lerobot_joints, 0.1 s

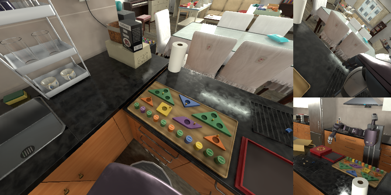R joints 121 58 -107 88 87 -68 32, 572 -293 310, 0 0 -100, 100 0 0, 81, tips 13 -10 103, 18 89 104, 3 90 105, -11 90 102, -24 88 86. Torso joints 665. Base. Head 31 51. Camera 119 39 551, 54 32 -77, 51 -86 0
{"j1.pos": 120.6, "j2.pos": 57.6, "j3.pos": -106.5, "j4.pos": 88.1, "j5.pos": 87.1, "j6.pos": -68.0, "j7.pos": 31.5, "grip.pos": 100, "thumb_x.pos": 12.5, "thumb_y.pos": -10.4, "thumb_z.pos": 103.3, "index_x.pos": 17.7, "index_y.pos": 89.0, "index_z.pos": 104.3, "middle_x.pos": 3.3, "middle_y.pos": 89.6, "middle_z.pos": 105.3, "ring_x.pos": -10.5, "ring_y.pos": 89.9, "ring_z.pos": 102.2, "little_x.pos": -23.7, "little_y.pos": 87.8, "little_z.pos": 85.8, "t1.pos": 665.1, "forward.pos": 0.0, "left.pos": 0.0, "turn_left.pos": 0.0, "pan.pos": 30.6, "tilt.pos": 50.7}

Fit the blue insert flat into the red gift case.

{"j1.pos": 120.6, "j2.pos": 57.9, "j3.pos": -106.5, "j4.pos": 88.2, "j5.pos": 87.2, "j6.pos": -67.9, "j7.pos": 31.4, "grip.pos": 100, "thumb_x.pos": 12.5, "thumb_y.pos": -10.3, "thumb_z.pos": 103.3, "index_x.pos": 17.8, "index_y.pos": 89.0, "index_z.pos": 104.3, "middle_x.pos": 3.3, "middle_y.pos": 89.6, "middle_z.pos": 105.3, "ring_x.pos": -10.6, "ring_y.pos": 89.9, "ring_z.pos": 102.2, "little_x.pos": -23.7, "little_y.pos": 87.8, "little_z.pos": 85.8, "t1.pos": 665.1, "forward.pos": 5.8, "left.pos": 17.4, "turn_left.pos": 1.6, "pan.pos": 30.6, "tilt.pos": 50.7}
